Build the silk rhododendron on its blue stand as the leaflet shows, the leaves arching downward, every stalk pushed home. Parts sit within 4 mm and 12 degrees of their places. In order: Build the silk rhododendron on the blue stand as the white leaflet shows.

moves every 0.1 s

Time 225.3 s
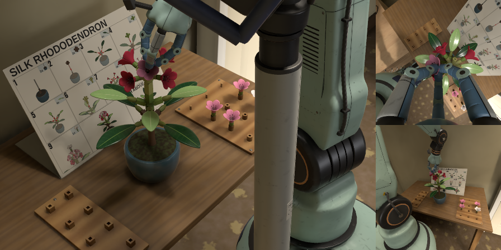C542 R482666487462592487521522595000t500491646i507503646m494504645e549572429

R500500500
Rt500513493i492488492m507492495
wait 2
R499502502501501500500
R499505504501502500500
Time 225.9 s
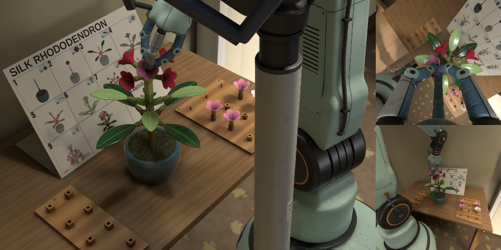C542 R482667488462592488522521595000t500491646i507503646m493504646e549572429

R499506504502502499500
R500505504
R500503501501501500500
R500500500t500510495i493492495m505494496
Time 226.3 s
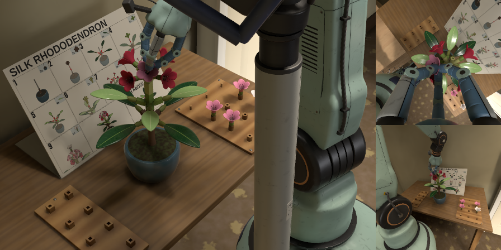C542 R482669489463592491524519595000t500491646i507503646m493504645e548572430

Rt500504499i498497499m502498499
Rt500499500i501501500m499501500
Rt500497500i503501500m497502500
Rt500495499i504502499m495502499
